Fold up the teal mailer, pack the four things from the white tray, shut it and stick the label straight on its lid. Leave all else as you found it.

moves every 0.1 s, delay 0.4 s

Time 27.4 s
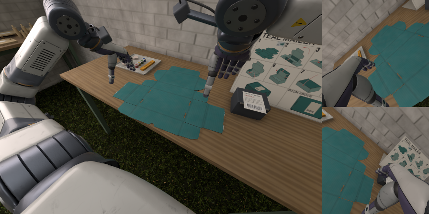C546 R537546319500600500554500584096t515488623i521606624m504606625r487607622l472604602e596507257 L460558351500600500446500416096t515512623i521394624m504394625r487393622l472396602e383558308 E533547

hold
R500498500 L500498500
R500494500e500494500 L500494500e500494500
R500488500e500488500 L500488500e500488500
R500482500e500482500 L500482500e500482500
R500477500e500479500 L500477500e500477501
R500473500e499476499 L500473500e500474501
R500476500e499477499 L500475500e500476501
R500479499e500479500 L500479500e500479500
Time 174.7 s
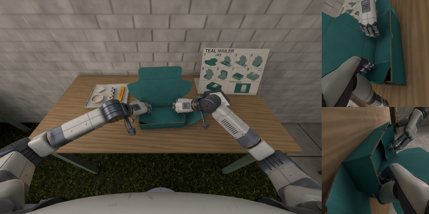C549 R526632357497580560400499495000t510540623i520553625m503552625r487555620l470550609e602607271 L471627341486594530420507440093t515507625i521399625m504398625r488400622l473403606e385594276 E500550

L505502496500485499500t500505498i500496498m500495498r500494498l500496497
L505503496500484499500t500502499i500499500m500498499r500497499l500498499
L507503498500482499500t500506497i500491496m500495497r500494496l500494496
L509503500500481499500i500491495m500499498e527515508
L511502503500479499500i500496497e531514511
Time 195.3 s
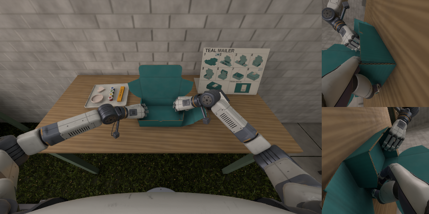C549 R527633358497587549400499495000t511540623i521553625m504553625r487552621l474551608e600606275 L469636352507576564400510500006t514465624i521444624m505443624r487442622l473436609e378585274 E500550

hold
L499507500t499489496m501500500
L499510500501501500500
Rt502517493l499501500 L498512500t498489496
L498514500t498490497
L498516500502502501500
L498518500t502490497
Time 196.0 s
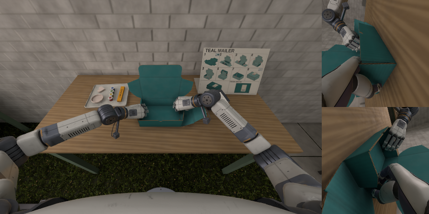C550 R527633358497587549400499495000t511540623i521553625m504553625r488552621l474552609e600606275 L469636352507575566400510500007t515466624i520444624m504443624r487442622l473436609e378586274 E500550

L497519500r501502499
L497521500502501501500
hold
Lr500501500
hold
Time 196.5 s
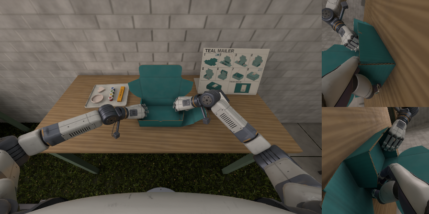C549 R527633358497587549400499495000t511540623i521553625m504553625r488552621l473553609e600606275 L469636352507576565400509500006t514466624i520445624m505443624r487443622l473436609e378586275 E500550

hold
hold
hold
hold
hold
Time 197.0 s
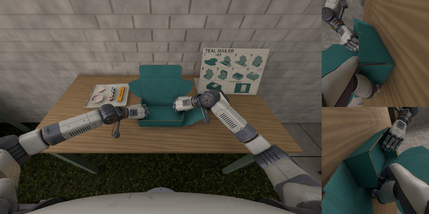C549 R527633358497587549400499495000t511540623i521554625m504553625r488552621l473553609e600606275 L470637352506577564400508500006t513465624i520445624m505443624r488443621l473436609e378586275 E500550

hold
L498516500504501504500
Rt503523489i498485493m500492496r500497499 L499513500504501507500t504482494i500504498m500502499r500502499l500501500
Rt503525488i498484492 L500511500504501510500t505473489i500509496m500504498r500504499
Rt502519492i500487495m500494497r500498499 L499511500504501511500t505472488i500510496m500505498
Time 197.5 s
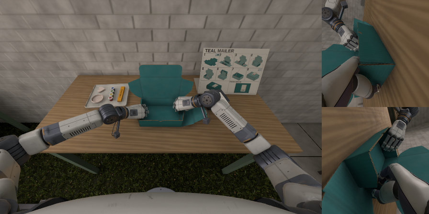C549 R527633358497587549400499495000t511540623i521554625m504553625r488552621l473553609e600606276 L469637352506577564400508500006t513465624i520445624m505443624r488443622l473436609e378586275 E500550

Rt501506498i503495498m501498499r501500500 L499510500503501508500t505472488i500511496m500505498l500501500
Rt501499500i504501500m500501500r500502500l500501500 L499510500503500504500m500505498r501504498
Rt500497500i501503500m500503500r500504500l500504500 Lt505473487l500501500
Rt500495500i500505500m500505500r500506500l500506500 Li499512495l500501500
Rt502485501i500513500m501515500r500515500l499512501 Lr500503499l500501500
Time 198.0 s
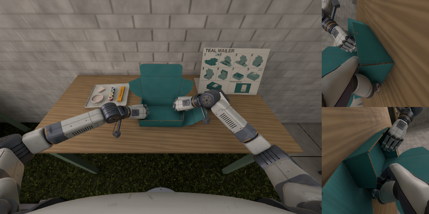C549 R527633358497587549400499495000t510540623i517553625m504552625r488552621l473553609e600606275 L469637352498576565400497501004t513463623i521444624m505443624r487444622l473437609e380587276 E500550

Rt503485501i500513500m500512500l500514501
Rt503490500m500510500l499511500
Rt502498500r500504500l500507500
hold
R500500501500501499500
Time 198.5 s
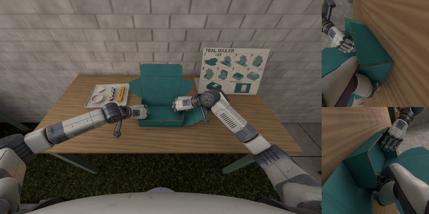C549 R527633358497587549400499495006t511535623i521558625m504557625r488557621l473558609e600606275 L469637352496575566400494500004t514463623i522444624m505444624r488444621l473438609e381587277 E500550

R503499501500504497500
R507498499501506496500
R506499492502504495500
R504500485503502495500
R501501485503500497500
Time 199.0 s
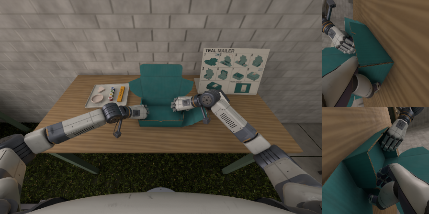C549 R527633358498587549400500496030t514524624i521569625m504569625r488569621l472572610e600606275 L469637352496575566400494500004t514463623i522444624m505444624r487444621l473439609e381587277 E500550

R498501490
R492501495
R487501499
R483501501
R483501502
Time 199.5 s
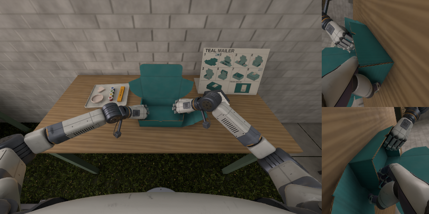C549 R530632353507585552400507502030t514524624i521569625m504569625r488569621l472572610e603606272 L469637352496575566400494500004t514463623i522444624m505444624r487444621l473439609e381587277 E500550

R488500502
R495497501
R502488499
R505477498499500500500t501501500
R504463498496500503500
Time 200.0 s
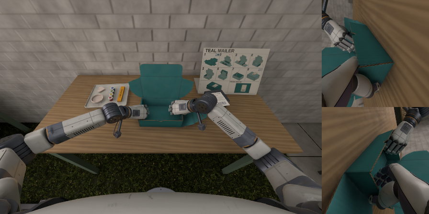C549 R523632352507585552400507501030t514524624i521569625m504569625r488569621l472572610e600608273 L469637352496575566400494500004t514463623i522444624m505444624r487444621l473439609e381587277 E500550

R503456498492500508500t500495500i500505500m500505500r500505500l500505500
R511455500487500514500
R520459502483499518500e508488505 Lt503473488l500501500
R526462504482498520500
R529466504484497519500
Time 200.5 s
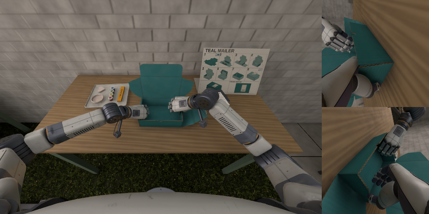C549 R523625351506585552400507501030t515524624i521569625m504569625r488569621l472572610e600605276 L469637352496575566400494501004t514463623i522444624m505444624r487444621l473439609e381587277 E500550

R538477504488498514500
R547490504493499508500
R551500504
R550504503
R532504502499500500500
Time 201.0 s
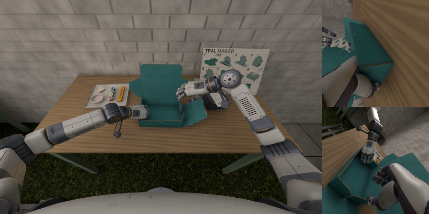C549 R532602350477594527403476501040t515519624i521574625m504574625r488574621l472577610e604599279 L469637352496575566400494500004t514463623i522444624m505444624r487444621l473440609e381588276 E500550

hold
R500501502
hold
hold
hold
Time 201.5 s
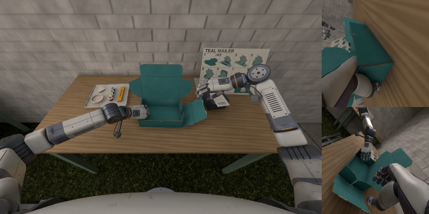C549 R554600351470593521405469502040t515519624i521574625m504574625r488574621l472577610e612595273 L469637352496575566400494500004t514463623i522444624m505444624r487444621l473440609e381588277 E500550

hold
R499502502
R500502503
hold
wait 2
R513510496500500499500
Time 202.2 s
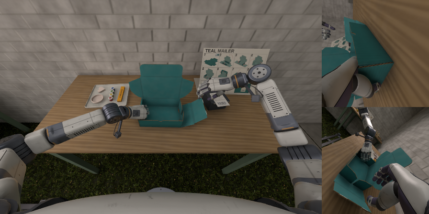C549 R554600351470593521405469502040t515519624i521574625m504574625r488574621l472577610e612595273 L469637352496575566400494500004t514463623i522444624m505444624r487444621l473440609e381588277 E500550

R527520491500500498500
R534527489500501497500
R532528491500500496500
R526532496498500494500
R521537500496499492500
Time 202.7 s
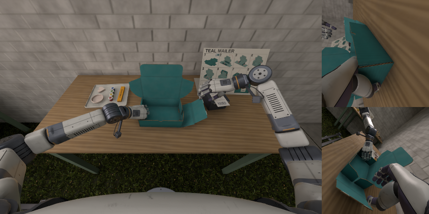C549 R558603350471593521405470502040t515519624i521574625m504574625r488574621l472577610e613595272 L470637352496575566400494500004t514463623i522444624m505444624r487444621l473440609e381588276 E500550

R516541502495499492500
R511542503496499493500
R502541505497500495500
R491540507
R475528509 Li498513495m500505498l500501500
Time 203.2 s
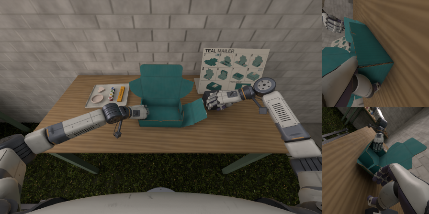C549 R572619347480596518402479502040t515519624i521574625m504574625r488574621l472577610e618596264 L469637352496575566400494500004t514463623i522444624m505444624r487444621l473440609e381588277 E500550

R463514510
R461504510
R467501508
R470501505
R473499503500500502500
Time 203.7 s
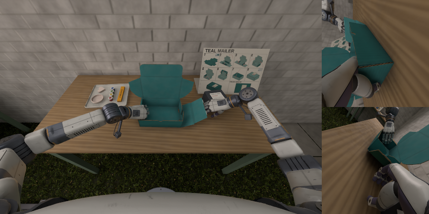C549 R570636349485598514401485503040t515519624i521574625m504574625r488574621l472577610e613601266 L469637352496575566400494500004t514463623i521444624m504444624r487444621l473440609e381588276 E500550

R481498502501500514500
R491496501501500524500
R495494500503501522500
R493491501505501512500
R494493501
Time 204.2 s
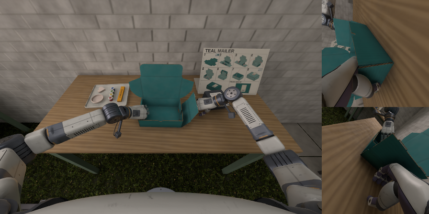C549 R552637352483598514402483503040t515519624i521574625m504574625r488574621l472577610e606604271 L469637352496575566400494501004t513463623i520444624m504444624r487444621l473441609e381588277 E500550

R497497501501501501500
hold
hold
hold
R495497500503501500500m500501500
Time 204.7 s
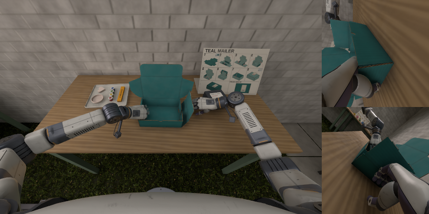C549 R548633352459589520409458502040t515519624i521574625m504574625r488574621l472577610e603609267 L470637352496575566400494501004t513463623i520444624m504444624r487444621l473441609e381588277 E500550

R490493500506503500500
R486491499508504500500
R485492499508504500500m500501501
R483493500509504502500
R483493500509504505500
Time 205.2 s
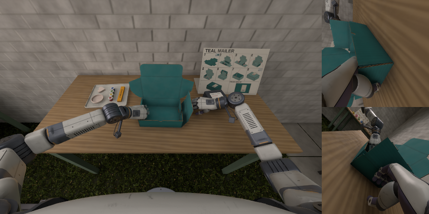C549 R546632352459588523409458502040t515519624i521574625m504574625r488574621l472577610e603610266 L469637352496575566400494501004t513463623i520444624m504444624r487444621l473441609e381588276 E500550

R488489500508504507500
R494485500507503508500
R496483500505503508500m499502500
R495486500504503507500m500500499
R490490501503502506500
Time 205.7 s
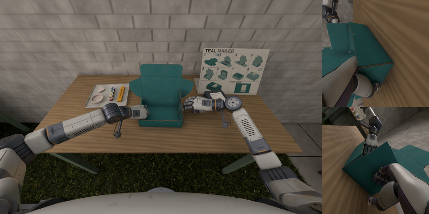C549 R539627352458582539411454502040t515519624i521574625m504574626r488574621l472577610e601614260 L469637352496575566400494501004t513463623i520444624m504444624r487444621l473441609e381588277 E500550

R486495501503501505500i500502501
R483501501502501505500
R482506501500500505500 Li500513494r500502500l500501500
R480511501499500502500i500510502
R480514502499500497500i501514502
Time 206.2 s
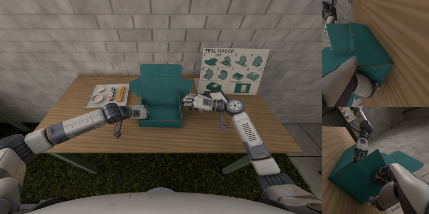C549 R535620352451573547418443502038t515519624i521571624m504575625r488574621l472577610e599617256 L469637352496575566400494501004t513463623i520444624m504444624r487444621l473441609e381588277 E500550

R483515502499500488500i501513502
R488513502499499480500 Lr501503499l500501500
R491511501499499473500
R492509501498499470500i501498500
R494509502495499470500t500502500i500502499r500499500l500498500
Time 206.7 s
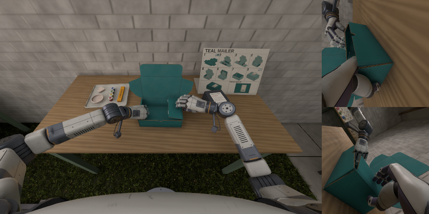C549 R527622352450571549419441502041t515519624i520577626m504575625r488574621l472577610e594620255 L469637352495575566400494500004t513463623i519444624m504444624r487444622l473441609e381588277 E500550

R495510504490499473500t501508499i500497499m500499500
R498511504488499480500
R499511504487500486500i500496500m500498500
R499513504487500489500m500497500r500499500l500499500
R499514504487500488500t500505500i500498500m500496500r500498500
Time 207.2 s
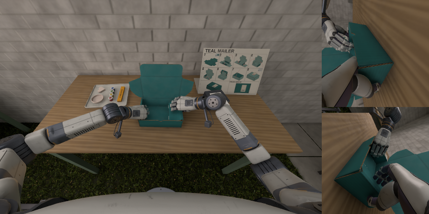C549 R524628352487589544401485502043t515520624i521582626m504575625r488574621l472576610e597613267 L469637352495575566400494500004t513463623i519444624m504444624r488444622l473442609e381588277 E500550

R499514503487501487500t500506500i500497500l500498500
R499513503488502487500t500507499i500496499m500496499r500498500
R500509503492501491500t501509498i500495499m500495499r500498500l501497500
R501505502t501510498i500495500r500497500
R503502501499500500500t501510498i500496500m500496500
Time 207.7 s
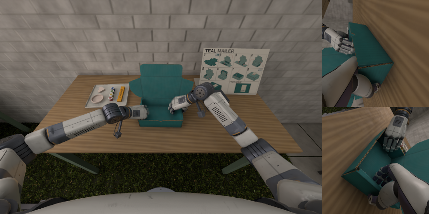C549 R525633352511597523401511502036t515524624i521577625m504573625r488572621l472574610e591607282 L469637352495575566400494500004t513463623i519444624m504444624r488444622l473442609e381588277 E500550

R503502501t501511498i500496500m500495500l500498500
R504502501500500501500t501512497i500495499m501493499r500498501
R504502501500500502500t501513497i500493499m501492498l500498500
R505503501500501503500t501513496i500492498m501491497r500498500l500498500
R505502501500501505500t501514496i500492498m500490497r500496499
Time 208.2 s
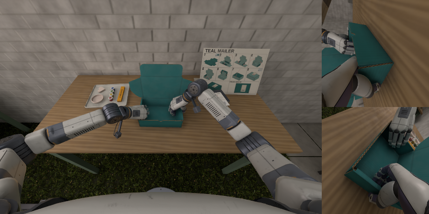C549 R526636352521597513402521502028t515529623i521572625m504571625r488569621l473571610e587604288 L469637352495575566400494500004t513463623i519444624m504444624r488444622l473442609e381588277 E500550

R506502501500500507500t501514496i500491498m500489497
R507502501500500508500t501515496
R507502502500500509500t501515495i499490498m501489497r500496499l500499500
R505502502500501510500t501515495i499489497m501488496r500495499
R504501502501501509500t502514495i499489497r500495498l500498500
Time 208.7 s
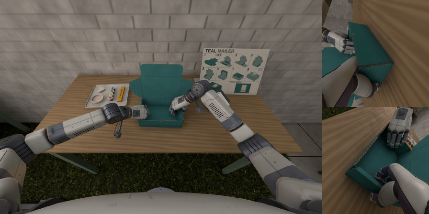C549 R527636352515598514401515503024t515532623i521571625m504570625r488568622l473568610e589605286 L470637352496575566400494500003t513463623i519444624m504444624r488444622l473442609e381588277 E500550

R503501502501501508500t502514495m500489496r500495498
Rt502515495i500491498r500495498
Rt502515495i500491498m500490497l500499500
R500500502500500501500t502516495i500491498m500490497
Rt502517493i500491497m500490496l500498500
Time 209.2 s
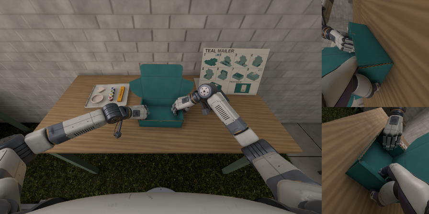C549 R528636352500599514400500503014t515537622i520566624m505566625r488565621l472567610e592607281 L470637352496575566400494501004t513463623i519444624m504444624r488444622l473442609e381588277 E500550

Rt502518493i500490497m500490496r501497499l500497500
Rm500490496r501497500
Rt502518493r500500501
R498501500503500501500t502515494i500494498m500492497l500498500
R499501498513501502500t501511496i500496499m501493497r500499500
